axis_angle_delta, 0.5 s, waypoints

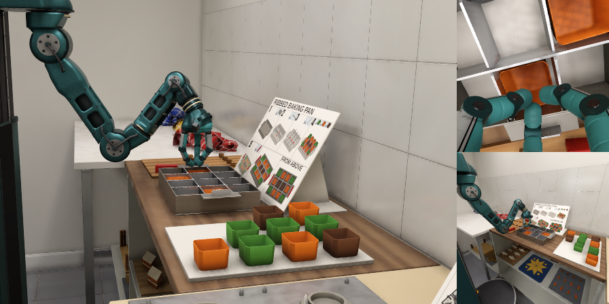R 498 -5 80, 0 0 -100, -84 54 0, 8, tips 0 -10 152, 14 8 153, -9 5 152. Base. Camera 498 -1560 424, 6 98 -20, 100 -6 2

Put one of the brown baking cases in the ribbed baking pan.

position: 0.1 -0.1 0.0; rotation: 0.29 -0.44 -0.85 0.1; gripper: 0.3; thumb: 0.0 -0.1 0.0; index: -0.6 -0.4 0.0; middle: 0.0 0.0 0.0
